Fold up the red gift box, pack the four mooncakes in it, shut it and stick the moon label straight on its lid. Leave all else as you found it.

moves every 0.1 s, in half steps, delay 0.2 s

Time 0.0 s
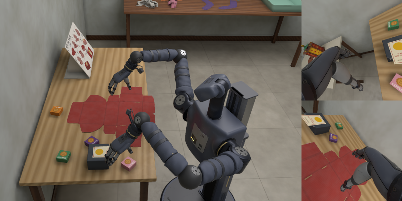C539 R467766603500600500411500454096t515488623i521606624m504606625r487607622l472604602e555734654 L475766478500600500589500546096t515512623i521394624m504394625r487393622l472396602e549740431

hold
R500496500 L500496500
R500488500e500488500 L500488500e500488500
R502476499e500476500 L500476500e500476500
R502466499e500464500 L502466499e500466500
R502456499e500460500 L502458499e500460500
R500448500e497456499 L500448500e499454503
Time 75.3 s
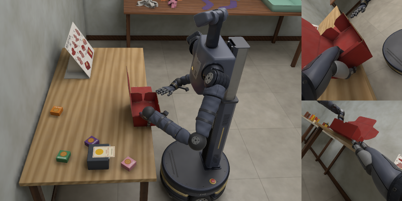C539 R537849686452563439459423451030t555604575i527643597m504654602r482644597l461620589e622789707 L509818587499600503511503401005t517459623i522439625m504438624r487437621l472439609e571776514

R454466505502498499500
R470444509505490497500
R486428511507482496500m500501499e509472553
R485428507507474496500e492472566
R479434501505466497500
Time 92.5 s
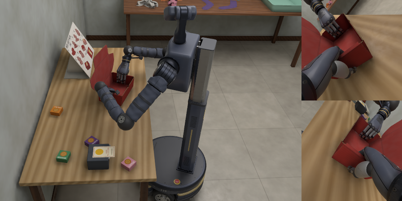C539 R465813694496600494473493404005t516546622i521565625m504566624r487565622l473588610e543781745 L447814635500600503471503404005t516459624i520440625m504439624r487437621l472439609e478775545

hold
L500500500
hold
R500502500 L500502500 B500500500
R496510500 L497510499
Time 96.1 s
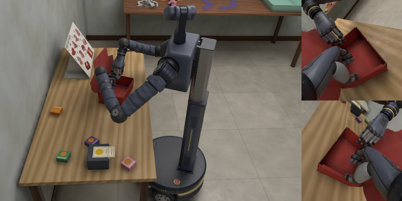C539 R459794686500600500471500404040t515519625i521574625m504574625r487575622l472578609e527777743 L446795644500600500472500404040t515481624i521426625m504426625r487425622l473423609e468770554

R503506498 L505506497
R503508498500498500500 L507508496500498500500
R502512496 L505512497
R502526496 L503526498
R502540499 L502542499
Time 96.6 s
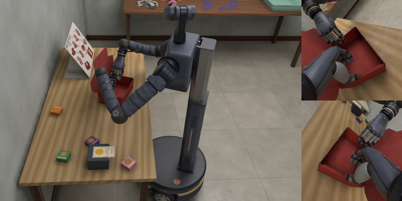C539 R459796685500600500472500404040t515519625i521574625m504574625r487575622l472577609e527777742 L447796643500600500472500404040t515481624i521426625m504426625r487425622l473423609e469771553

R501558502t501500500 L499562498
R497574502 L497578499
R493578504t504500501 L494580499t503500502
R483510506498500497500t506499502i500501500m500502500r500501500l500501500 L482510504500500496500t505500503
Rt507499503 L480508505t506501504
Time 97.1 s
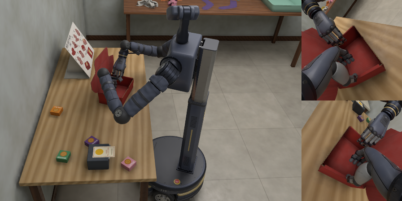C539 R460798684497600503472502404040t511519622i521574625m504574625r487575622l472577609e528777742 L449798643496600499473498404040t511481622i521426625m504426625r487425622l473423609e470771553

Rt507498502 Lt506502503
Rt498499501 Lt498500501
Lt497500501
Rt499499500 Lt499500500
Le514510500
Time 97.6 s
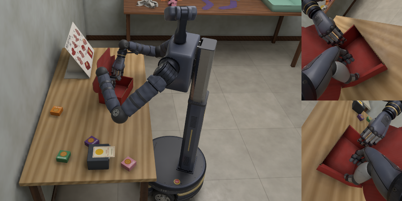C539 R459797685498600503472503404042t515518625i521575625m504576625r487576622l472578610e526777742 L447797644497600498473497404040t516481625i521426625m504426625r487425622l473423609e468771554

Le527532516
Lt498500500e537550529
L498514501e540556539
Le542554545
Le541552547
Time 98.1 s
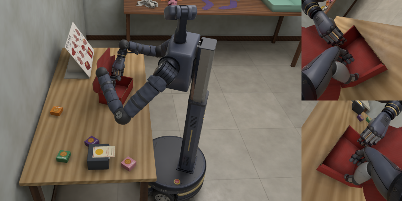C539 R459797685498600502472502404043t516518624i521575625m504576625r487576622l472578610e527777742 L447797644497600499473498404040t516481625i521426625m504426625r487425622l473423609e472776558

Rt499500500 L497514499t498500499e538542542
Le525524525
hold
Rt498500501 Lt498499500
hold
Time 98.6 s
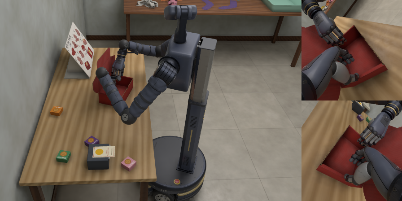C539 R458797685498600502472502404043t516518624i521575625m504576625r487576622l472578610e527777742 L447797644498600499473498404040t515481624i521426625m504426625r487425622l473423609e480786569

hold
R497500502i500501500r500501500l500501500 L499484484502494499500t498509501i500491501m500491500r500492500l500493500
R497488502t498499500 L502460461502488499500t498520500i500483500m500483500r500484500l500485499
R498476501 L507460432503478501500t500518500i500484500m500484500r500484500l500486499
R503468501t500499499 L515478406503468501500t501509500
R506474506t501500499 L517490395500464500500t502502500l500497499e562506417
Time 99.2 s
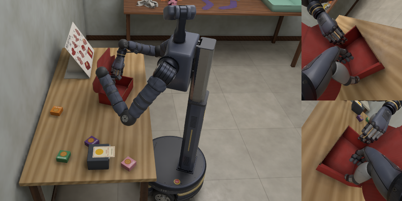C539 R458796685499600502472501404043t514518625i521576625m504576625r487576622l472578610e527776742 L447792638498600499479499402066t513494625i521414626m504413626r487413622l472411609e480786566

R509484515 L516492396500466500500e566502421
R510494524t501500500 L514494397500466500500e572496422
R512498528 L514494397500464500500e577492427
R512496528 L516494396500464500500e579490437
R512496528 L516494396499466498500e582490449
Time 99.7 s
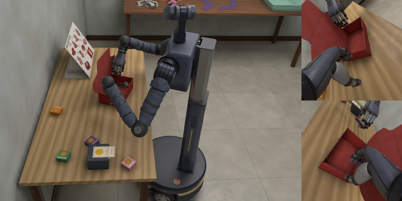C539 R460791689498600501472501404044t515517624i521576625m504576625r487577622l472578610e527774745 L451789610497600500512500401076t515499624i521408625m504408625r487407622l472406607e497786544

R511496526499500498500 L514494397499466498500e582492461
R512498528 L514494397500464500500e582496473
R512498528 L514494397500464500500e578500485
R512496528498498501500 L508494399499466498500e563500496
R512496528 L473502411499466498500
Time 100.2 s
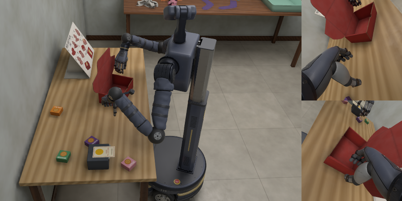C539 R463790696499600501472500404044t515517624i521576625m504576625r487577622l472578610e532773749 L455787582497600500545501410076t515499624i521408625m504408625r487407622l472406607e519784531

R512498528 L436510424500468500500
R510498527499500498500 L418512433500468500500
R510498527 L417512434498468501500
R512498528 L418512433498468501500
R514496527 L418512433500468500500
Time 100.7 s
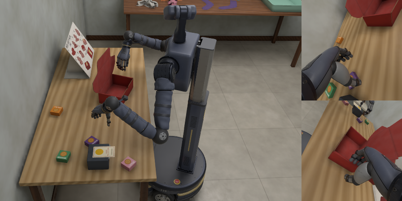C539 R466789704499600499473499404044t515517624i521576625m504576625r487577622l472578610e538771753 L443788560498600500570501428076t515499624i521408625m504408625r487407622l472406607e524783530

R512496528 L418512433500468500500
R511496526499500498500 L417512434498468501500
R512496528 L417512434499468503500
R512496528 L419512435501466502500e449490506
R512496528 L419512435501466502500
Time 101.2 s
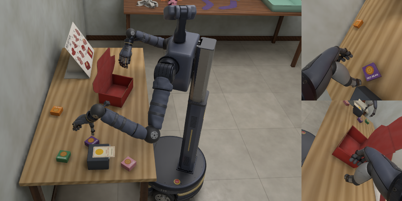C539 R470788711499600499473499404044t515517624i521576625m504576625r487577622l472578610e543769756 L421791541498600499588501452076t515499624i521408625m504408625r487407622l472406607e513779528

R512498528 L417512434498468501500
R512498528 L417512434498468501500
R511496526 L424520439499470503500
R512496528497500499500 L451552462499480503500
R511496526 L481580488
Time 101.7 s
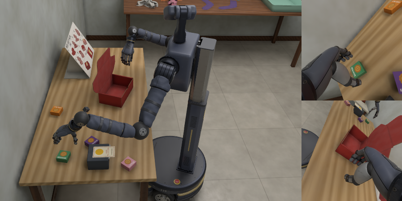C539 R473787719499600499473499404044t515517624i521576625m504576625r487577622l472578610e548766759 L399794523498600499598502481076t515499624i521408625m504408625r487407622l472406607e498774528

R508498516 L497562502
hold
L501502502
L501502502
L498504501t500496500i500505500m500504500r500504500l500509502
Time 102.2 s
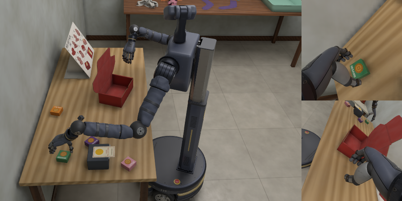C539 R475786723500600498472498404044t515517624i521576625m504576625r487577622l472578610e551764761 L395805519497600499599502487076t515499624i521408625m504408625r487407622l472406607e495775531

L497524502501500497500t500495500m500505500r500505500l500510502
L498546504500502496500t500495500i500505500m500505500r500505500l500508501
L498556504500502496500t500495500i500505500m500505500r500505500l500506500
L498552501t500496500i500505500m500505500r500505500l500505500
L500532500t500496500i500505500m500505500r500505500l500505500
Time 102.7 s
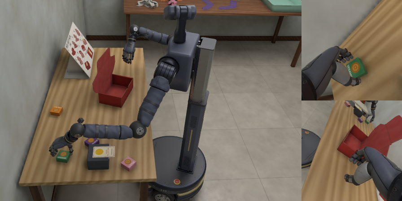C539 R475786723500600498472498404044t515517624i521576625m504576625r487577622l472578610e551764761 L395812520500600498599500486066t515494624i521414625m504413625r487412622l473416609e494776532

Lt500496500i500505500m500505500r500505500l500505500
Lt499500500i500501500m500505500r500505500l500505500
Lt500498500m499500500r500505500l500499500
Lt500493500i500502500m500500499r501500500
Lt500487499i500505499m500501499r501500500
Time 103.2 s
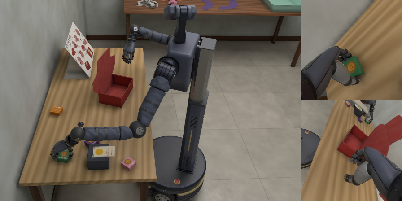C539 R475786723500600498472498404044t515517624i521576625m504576625r487577622l472578610e551764761 L394818520500600499599500486058t515492624i521419625m504419626r487420622l473424609e494778534

Lt500487499i500506499m500503499r500502500
Lt500488499i499507500m500505500l500501500
Li499508500
hold
Lr501503499l500501500
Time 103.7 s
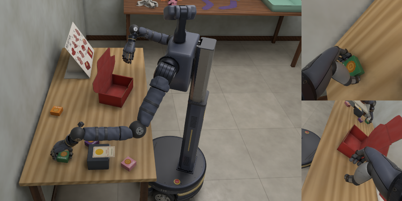C539 R475786723500600498472498404044t515517624i521576625m504576625r487577622l472578610e551764761 L394818520500600499599500486055t516489624i521419625m504419625r487419622l473422609e494778534

L500496500
L500478500
L500452500
L500424500
L500406500
L500398500
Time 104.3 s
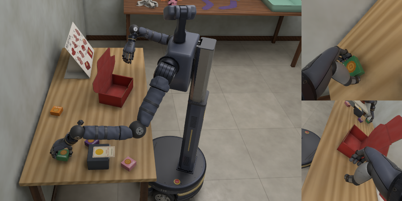C539 R475786723500600498472498404044t515517624i521576625m504576625r487577622l472578610e551764761 L394813520500600498599500486055t516490624i521420625m504420625r488420621l473423609e494776533

L500404500
L500440500
hold
hold
L502500499
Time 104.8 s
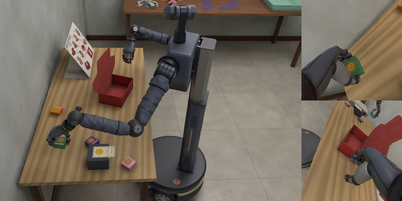C539 R475786723500600498472498404044t515517624i521576625m504576625r487577622l472578610e551764761 L394790520500600498599500486055t516490624i521420625m504420625r488420621l473423609e491769528

hold
L504498507500502500500
L519498542500512500500
L535498579500524500500e523528511
L544496597500532500500e525532513
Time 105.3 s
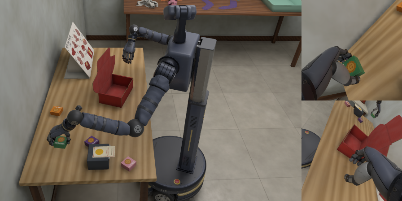C539 R475786723500600498472498404044t515517624i521576625m504576625r487577622l472578610e551764761 L395790520500600499599500486055t516490624i521420625m504420625r488420621l473423609e491769528

L548496600500532500500
L548496600500532500500
L547496598502532499500
L545496599502534499500
L545496599500534500500t499487499i501506499r499502500
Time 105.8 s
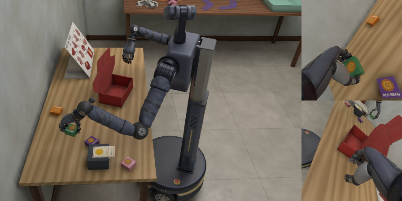C539 R475786723500600498473498404044t515517624i521576625m504576625r487577622l472578610e551765761 L406789545499600498592500460055t516490624i521420625m504420625r488420621l473423609e498777530

L545496599500532500500
L547496598501532497500
L545496599502532499500e493514523
L545496599502532499500e491516527
L545496599502530499500e486512527
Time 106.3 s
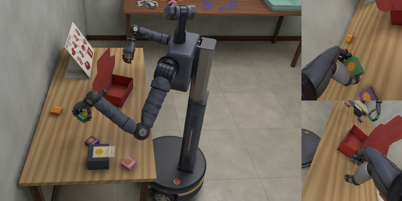C539 R475786723500600498473498404044t515517624i521576625m504576625r487577622l472578610e551765761 L418788572499600498575500434055t516490624i522420625m504420625r487420622l473423609e499780533

L546496596500530500500e482510528
L546496596500532500500e478512530
L547496598502532499500e474510535
L545496599502532499500e471510541
L544496597502532499500e470510547
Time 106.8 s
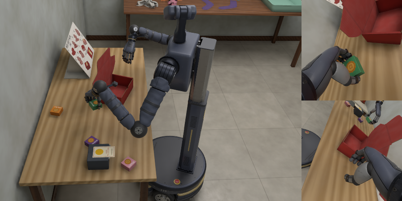C539 R475786723500600498472498404044t515517624i521576625m504576625r487577622l472578610e551764761 L431787599498600498553499415055t516490624i522420625m504420625r487420622l473423609e495784541

L546496596500532500500e469510552
L547494598500532500500e469510559
L545494599502532499500
L544496597502530499500
L546496596502530499500
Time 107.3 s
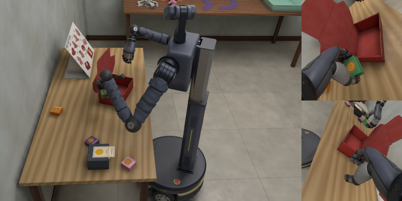C539 R475786723500600498472498404044t515517624i521576625m504576625r487577622l472578610e551764761 L443786625498600499525499403055t515490624i522420625m504420625r487420622l473423609e487786555

L546496596502532499500
L544496597501532502500e478500582
L545496599501532502500
L547494598502532499500e474484572
L544500593502530499500e458468547
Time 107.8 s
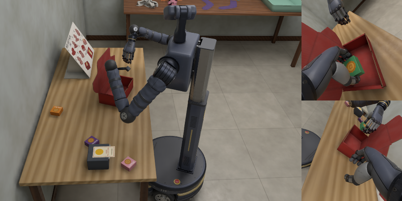C539 R475786723500600498472498404044t515517624i521576625m504576625r487577622l472578610e551764761 L455785652498600499495499400055t515490624i522420625m504420625r487420622l473423609e479786574

L531532565502520499500e472478512
L517568532502510499500
L508590509
L504596500
L501588497
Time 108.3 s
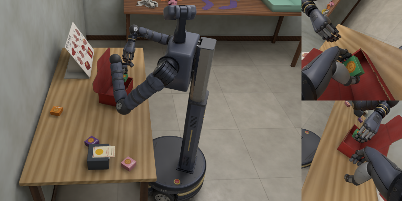C539 R475786723500600498472498404044t515517624i521576625m504576625r487577622l472578610e551764761 L465792673498600500473499404055t515490624i522420625m504420625r487420622l473423609e473783584

L501576497
L500558500
L500542500
L500522500
hold
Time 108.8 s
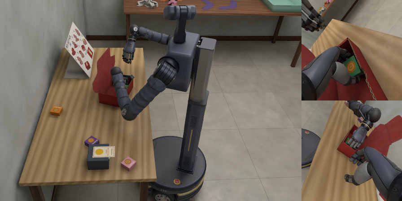C539 R475786723500600498472498404044t515517624i521576625m504576625r487577622l472578610e551764761 L465814673499600500473500404055t515490624i522420625m504420625r487420622l473423609e481789579

L500500500
hold
Lt500491499i499505500m500503499r501502500
Lt500497500i500502500m500501500r500501500
Lt500501500i500499500m500499500r500499500l500499500
Lt500502500i500498500m500498500r500498500l500497500
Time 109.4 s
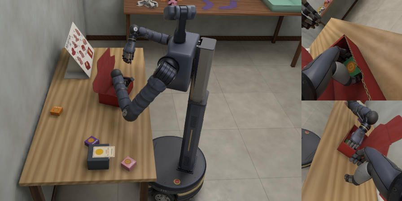C539 R475786723500600498472498404044t515517624i521576625m504576625r487577622l472578610e551764761 L465817673499600500473500404056t516490624i521420625m504420625r487420622l473423609e482789579

Lt500503500i500496500m500496500r500496500l500496500
Lt500504500i500496500m500495500r500495500l500495500
Lt500504500i500494500m500493500r500493500l500491500
Lt500502500i500495500m500495500
hold
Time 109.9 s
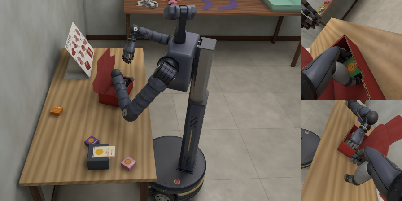C539 R475786723500600498472498404044t515517624i521576625m504576625r487577622l472578610e551764761 L465817673499600500473500404065t516495624i521415625m504414626r487415622l473417609e482789579

Ll500498500
Ll500498499
Ll500498499
hold
hold
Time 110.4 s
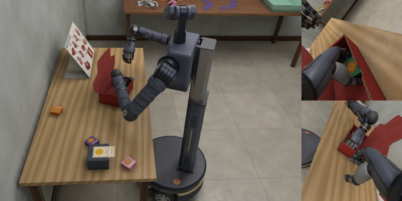C539 R475786723500600498472498404044t515517624i521576625m504576625r487577622l472578610e551764761 L465817673499600500473500404070t516496624i521411625m504411625r487411622l473411609e482789579

L500454500t499503500i500497500m500497500r501497500l499494498
L500406500
L500386500
L501392497r500499500
L494408483500496500500
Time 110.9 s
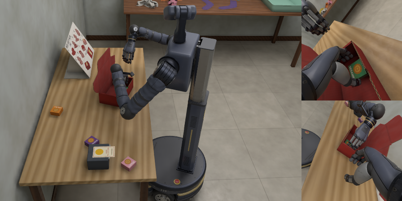C539 R475786723500600498472498404044t515517624i521576625m504576625r487577622l472578610e551764761 L465804673498600501473500404075t515499624i522408625m504408625r488408622l473407608e479787580

L485428465498490501500e480482494
L472462435499482498500
L461490411499474498500
L457504397500470500500
L457504397500470500500
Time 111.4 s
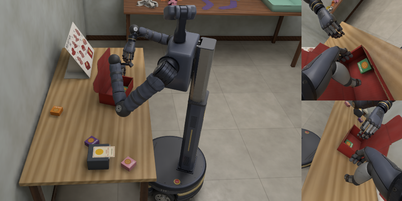C539 R475786723500600498472497404044t515517624i521576625m504576625r487577622l472578610e551764761 L461785663499600500483500401076t515499624i522408625m504408625r488408622l472406608e472781579

L458502399500470500500
L457502400498470501500e533492416
L457504400497470499500e538490420
L457504400499470498500e539486422
L456502398500472500500e541482425
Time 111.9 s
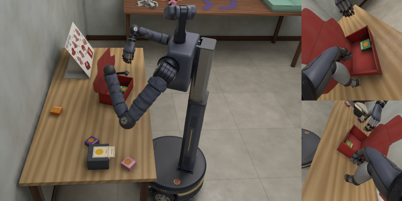C539 R475786723500600498472498404044t515517624i521576625m504576625r487577622l472578610e551764761 L449786635498600500512500401076t515499624i522408625m504408625r488408622l472406608e479781554

L457502397498472501500
L458502399498470501500
L457502400500470500500
L457504400500470500500e542480453
L453504409498470501500e532486468
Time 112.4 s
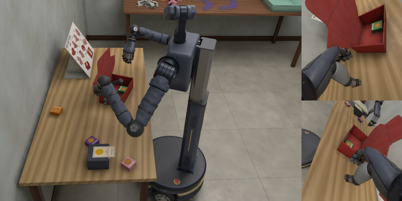C539 R475786723500600498472498404044t515517624i521576625m504576625r487577622l472578610e551764761 L438787607498600499539500408076t515499624i522408625m504408625r488408622l472406608e491775534

L433506457497468499500
L408508507499464498500
L395508535500464500500
L393508540498464501500
L395508539498464501500
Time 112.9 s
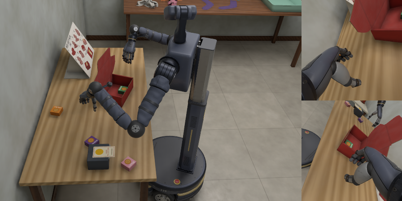C539 R475786723500600498472498404044t515517624i521576625m504576625r487577622l472578610e551764761 L419788594500600499565500424076t515499624i521408625m504408625r488408622l472406608e492773530

L397508538499464503500
L397508538499464503500
L395506539499464503500
L393506540499462503500
L393506540499462503500
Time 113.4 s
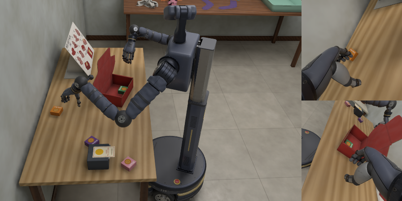C539 R475786723500600498473498404044t515517624i521576625m504576625r487577622l472578610e551764761 L390791603500600499587499450076t515499624i521408625m504408625r488408622l472406608e474773550

L395506539499464503500
L401512538499466503500
L437546527499478503500
L476576515
L495558503499498503500
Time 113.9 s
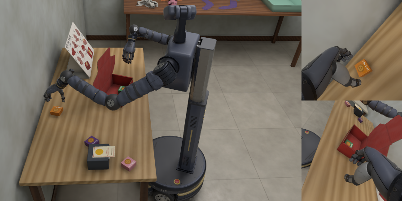C539 R475786723500600498472498404044t515517624i521576625m504576625r487577622l472578610e551764761 L363794613501600499598499481076t515499624i521408625m504408625r488408622l472406608e458764573

L499520503
L499500503
hold
hold
hold
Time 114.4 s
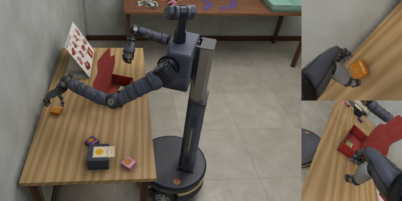C539 R475786723500600498472498404044t515517624i521576625m504576625r487577622l472578610e551764761 L362804613500600499598500483076t515499624i521408625m504408625r488408622l472406608e459765578

hold
L499496498
hold
hold
hold
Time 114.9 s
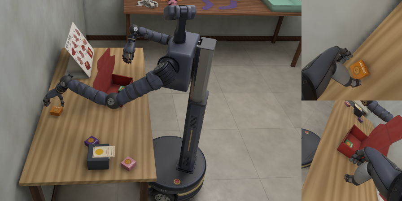C539 R475786723500600498472498404044t515517624i521576625m504576625r487577622l472578610e551764761 L362804613500600498598500482076t515499624i521408625m504408625r488408622l472406608e459765578

L502528499t500495500i500506500m500505500r500505500l500505502
L503556501
L501566502t500495500i500505500m500505500r500505500l500505501
L500558500t500495500i500505500m500505500r500505500l500504500
L500536500t500495500i500505500m500505500r500505500l500503500
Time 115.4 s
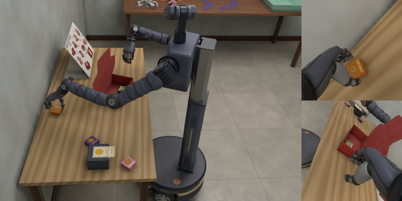C539 R475786723500600498472498404044t515517624i521576625m504576625r487577622l472578610e551764761 L362811613500600499598500482067t515495624i521413625m504412625r488412622l473411609e459767578

Lt500495500i500505500m500505500r500505500l500504500
L500498500t500495500i500499500m500505500r500505500l500505500
Lt500501500m500505500r500505500
Lt500497500i500502500m500501500r499500500l500504500
Lt500492500i499505500r500501500
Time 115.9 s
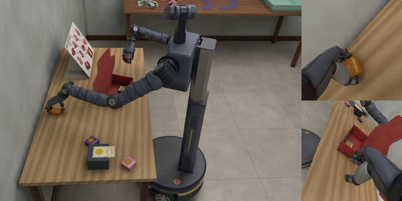C539 R475786723500600498472498404044t515517624i521576625m504576625r487577622l472578610e551764761 L362818613500600498598500482058t515491624i521417625m504418626r488419622l473419609e460768580

Lt500486499i499507500m500501499
Lm500503499
Lt500488499i500507499m500505499l500501500
Li500508499
hold
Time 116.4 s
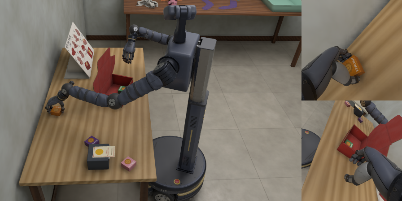C539 R475786723500600498472498404044t515517624i521576625m504576625r487577622l472578610e551764761 L362818613500600498598500482056t515489624i521418626m504418625r487419622l473422609e460768580

L500494500t499488499
L500476500
L500452500
L500426500
L500408500
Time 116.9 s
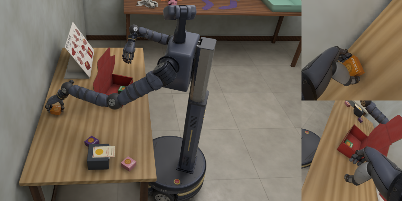C539 R475786723500600498472498404044t515517624i521576625m504576625r487577622l472578610e551764761 L362814613500600498598500482055t515489624i521419625m504419625r487419622l473422609e460768579

L500398500
L500402500
L502440499
L502480499
L500500500
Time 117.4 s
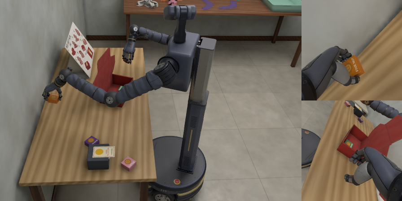C539 R475786723500600498472498404044t515517624i521576625m504576625r487577622l472578610e551764761 L362790613499600499598501483055t515489624i521419625m504419625r487419622l473422609e457762577

hold
hold
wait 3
L501500502
hold
hold
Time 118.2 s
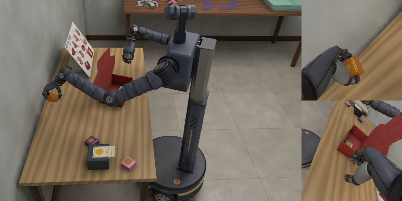C539 R475786723500600498472498404044t515517624i521576625m504576625r487577622l472578610e551764761 L362790613500600498598500482055t515489624i521419625m504419625r487419622l473422609e456761577

hold
L545498493500514500500
L591496488500530500500
L612496483500536500500
L611494485500536500500
L609496486499536498500
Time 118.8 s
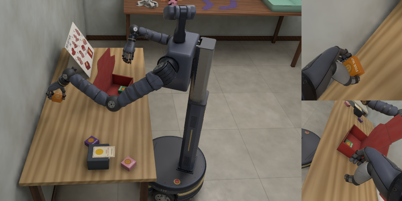C539 R475786723500600498472498404044t515517624i521576625m504576625r487577622l472578610e551764761 L371790613499600498596500472055t515489624i521419625m504419625r487419622l473422609e461768570

L608496487499536498500
L609496486501536497500
L611496485501536497500
L611496485499538498500
L609496486499538498500
